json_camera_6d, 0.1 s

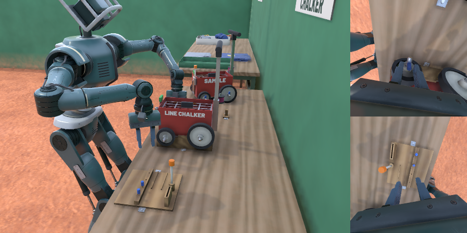R -107 101 1105, 4 95 31, -97 11 -23, 38. L 3 -26 1681, -5 99 14, 98 7 -17, 26. Base. Camera 1459, 0 -92 -38
{"right": {"position": [-0.107, 0.101, 1.105], "rotation": [0.251, 0.294, -0.922, -0.967, 0.114, -0.227], "gripper": 0.038}, "left": {"position": [0.003, -0.026, 1.681], "rotation": [0.175, -0.130, 0.976, 0.983, 0.073, -0.167], "gripper": 0.026}, "base": [0.000, 0.000, 0.000]}

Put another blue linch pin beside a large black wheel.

{"right": {"position": [-0.108, 0.106, 1.107], "rotation": [0.277, 0.302, -0.912, -0.960, 0.126, -0.249], "gripper": 0.026}, "left": {"position": [0.003, -0.028, 1.680], "rotation": [0.175, -0.129, 0.976, 0.983, 0.073, -0.166], "gripper": 0.026}, "base": [0.000, 0.000, 0.000]}
